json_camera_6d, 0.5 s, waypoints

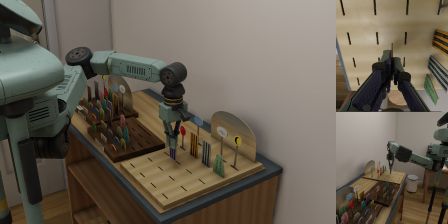R 17 104 1332, 0 91 42, 84 -23 50, 2. Base. Camera 784, 1 -91 -42
{"arm": {"position": [0.017, 0.104, 1.332], "rotation": [-0.545, -0.350, 0.762, 0.839, -0.227, 0.495], "gripper": 0.002}, "base": [0.000, 0.000, 0.000]}

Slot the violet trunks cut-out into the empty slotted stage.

{"arm": {"position": [-0.094, 0.057, 1.412], "rotation": [-0.521, -0.361, 0.773, 0.853, -0.211, 0.477], "gripper": 0.000}, "base": [0.000, 0.000, 0.000]}
